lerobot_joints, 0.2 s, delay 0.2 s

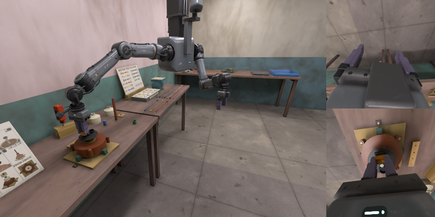R joints -13 100 -72 45 -8 54 -29, 79 -896 964, 1 -1 -100, -90 -44 0, 25. L joints 24 -10 -40 89 19 -115 27, 461 -44 949, 0 0 -100, 7 -100 0, 94. Torso joints 488. Base. Camera 890 -1097 1374, -65 66 -38, 72 70 -3
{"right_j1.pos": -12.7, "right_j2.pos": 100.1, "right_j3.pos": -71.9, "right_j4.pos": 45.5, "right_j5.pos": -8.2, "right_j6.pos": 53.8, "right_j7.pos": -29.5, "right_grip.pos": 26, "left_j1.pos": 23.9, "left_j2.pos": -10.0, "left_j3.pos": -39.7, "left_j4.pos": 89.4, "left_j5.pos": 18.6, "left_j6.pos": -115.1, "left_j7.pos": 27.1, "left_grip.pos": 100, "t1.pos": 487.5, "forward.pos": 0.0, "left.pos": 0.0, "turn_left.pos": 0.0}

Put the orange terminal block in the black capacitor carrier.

{"right_j1.pos": -16.6, "right_j2.pos": 98.0, "right_j3.pos": -67.4, "right_j4.pos": 43.5, "right_j5.pos": -9.2, "right_j6.pos": 53.6, "right_j7.pos": -30.8, "right_grip.pos": 0, "left_j1.pos": 23.9, "left_j2.pos": -10.0, "left_j3.pos": -39.7, "left_j4.pos": 89.4, "left_j5.pos": 18.6, "left_j6.pos": -115.0, "left_j7.pos": 27.1, "left_grip.pos": 100, "t1.pos": 487.5, "forward.pos": -0.1, "left.pos": 0.0, "turn_left.pos": 0.0}
